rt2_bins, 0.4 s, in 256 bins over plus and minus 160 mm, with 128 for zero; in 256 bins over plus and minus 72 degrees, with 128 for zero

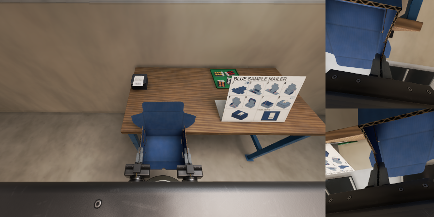R 307 -123 90, 100 -2 -8, 1 100 -6, 2. L 310 113 89, 100 -1 -9, 1 100 5, 2. Base. Head 0 54. Camera 124 0 711, 59 0 -81, 0 -100 0

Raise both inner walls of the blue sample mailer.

0 133 128 126 128 128 128 255 133 127 126 128 128 128 255 128 128 128 128 128
